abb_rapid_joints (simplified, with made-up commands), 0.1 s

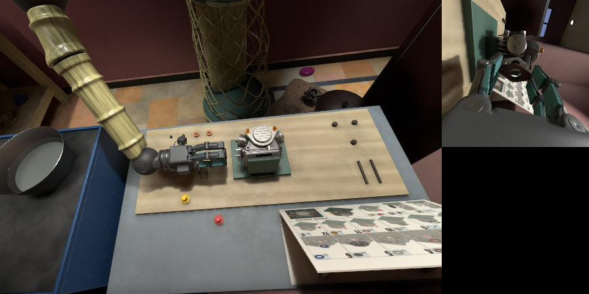R joints 95 52 33 77 47 -70 -48, 796 -358 108, 32 95 0, 12 -4 99, 57. Torso joints 744. Camera 1079 -404 670, -48 9 -87, 36 93 -10
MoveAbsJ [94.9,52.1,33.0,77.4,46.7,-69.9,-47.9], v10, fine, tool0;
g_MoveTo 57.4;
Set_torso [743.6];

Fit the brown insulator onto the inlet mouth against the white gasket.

MoveAbsJ [94.9,51.9,33.1,77.5,46.7,-69.7,-47.9], v10, fine, tool0;
g_MoveTo 48.0;
